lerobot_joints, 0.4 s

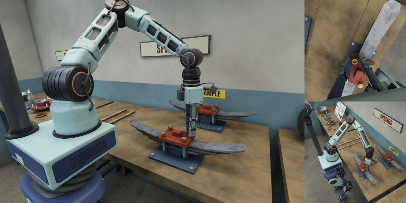R joints -11 46 -67 120 55 54 144, 340 -271 124, 0 0 -100, -78 -62 0, 30. Torso joints 380. Base. Camera -233 -484 431, 79 54 -29, 55 -83 -6
{"j1.pos": -11.0, "j2.pos": 46.0, "j3.pos": -66.8, "j4.pos": 119.8, "j5.pos": 55.1, "j6.pos": 54.0, "j7.pos": 143.9, "grip.pos": 22, "t1.pos": 379.7, "forward.pos": 0.0, "left.pos": 0.0, "turn_left.pos": 0.0}

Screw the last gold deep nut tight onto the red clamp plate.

{"j1.pos": -6.5, "j2.pos": 39.7, "j3.pos": -59.1, "j4.pos": 119.6, "j5.pos": 47.0, "j6.pos": 48.5, "j7.pos": 109.7, "grip.pos": 22, "t1.pos": 379.8, "forward.pos": 0.0, "left.pos": 0.2, "turn_left.pos": 0.0}
